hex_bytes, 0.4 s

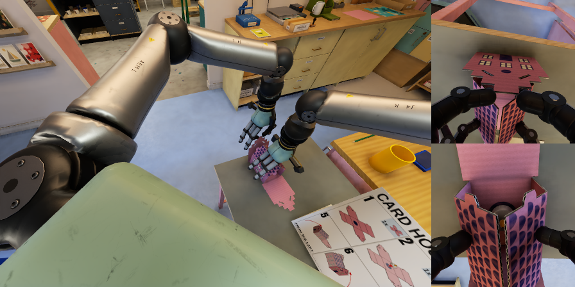R 236 558 279, 0 100 -1, -91 0 -41, 58, tips 0 -39 136, 23 103 129, 0 38 137, -23 100 132. L 189 519 386, 5 98 -18, 91 2 41, 17, tips 0 21 129, 23 -80 145, 0 -14 131, -23 -82 143. Base. Camera 653, 0 83 56, 100 0 0

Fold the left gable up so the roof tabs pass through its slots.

8047FF8008008008008B980080080080080080080080080080080080079C80D7F67F37DD801FB6800800800800800800800800800800800800800800800
